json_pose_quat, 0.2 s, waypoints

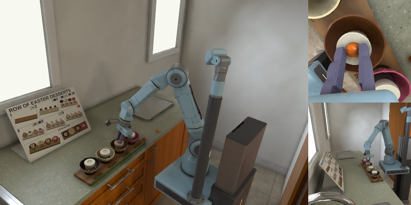R 424 255 93, 8 34 -94, 97 -24 0, 20. Base. Camera -422 1034 884, 56 -71 -43, -76 -64 7
{"arm": {"position": [0.424, 0.255, 0.093], "rotation": [0.108, -0.774, -0.609, -0.139], "gripper": 0.020}, "base": [0.000, 0.000, 0.000]}

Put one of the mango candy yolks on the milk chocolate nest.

{"arm": {"rotation": [0.111, -0.774, -0.608, -0.137], "gripper": 0.025}}
